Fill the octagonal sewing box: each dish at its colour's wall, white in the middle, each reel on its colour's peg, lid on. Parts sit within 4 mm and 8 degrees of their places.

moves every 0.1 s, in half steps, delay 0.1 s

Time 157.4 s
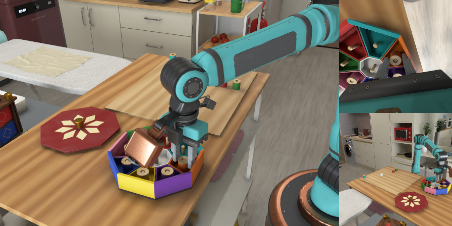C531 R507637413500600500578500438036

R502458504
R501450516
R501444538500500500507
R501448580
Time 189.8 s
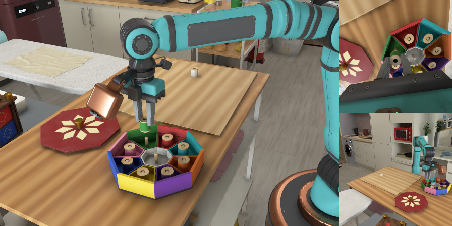C531 R481623438500600500584500446028

hold
hold
R504496502
R504496504
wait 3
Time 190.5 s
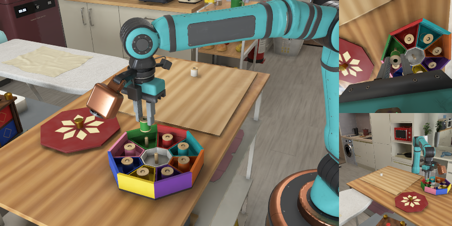C531 R481623439500600500584500446028

hold
R502510500
R502524498
R502534498
R502536500
R502530500
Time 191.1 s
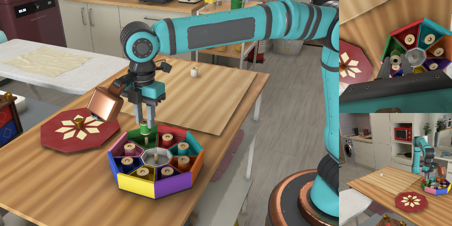C531 R481627438500600500584500446028

R504524502
R502514500
hold
hold
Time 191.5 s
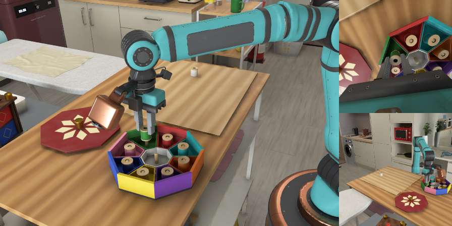C531 R481631438500600500584500446027

hold
hold
R504512502
R504526502
